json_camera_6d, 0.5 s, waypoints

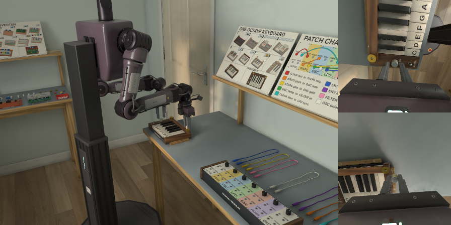R 102 71 1724, 10 91 40, 43 32 -84, 19. L -50 22 1929, 4 93 36, -90 20 -40, 29. Base. Camera 804, -4 -93 -37
{"right": {"position": [0.102, 0.071, 1.724], "rotation": [0.896, -0.258, 0.362, 0.433, 0.324, -0.841], "gripper": 0.019}, "left": {"position": [-0.050, 0.022, 1.929], "rotation": [0.439, 0.310, -0.843, -0.897, 0.196, -0.396], "gripper": 0.029}, "base": [0.000, 0.000, 0.000]}

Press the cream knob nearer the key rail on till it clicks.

{"right": {"position": [0.103, 0.070, 1.724], "rotation": [0.896, -0.258, 0.362, 0.433, 0.324, -0.841], "gripper": 0.000}, "left": {"position": [-0.050, 0.020, 1.928], "rotation": [0.439, 0.315, -0.841, -0.897, 0.199, -0.394], "gripper": 0.000}, "base": [0.000, 0.000, 0.000]}
